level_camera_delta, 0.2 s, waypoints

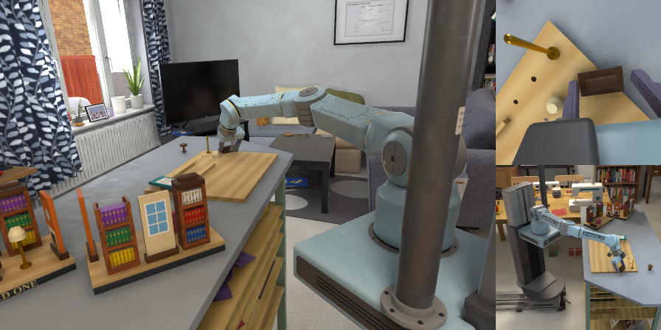R -119 359 1286, -31 87 39, 80 1 60, 70. Camera 393, -1 32 95, 100 4 0

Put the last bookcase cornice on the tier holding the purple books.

R500500500500500499483
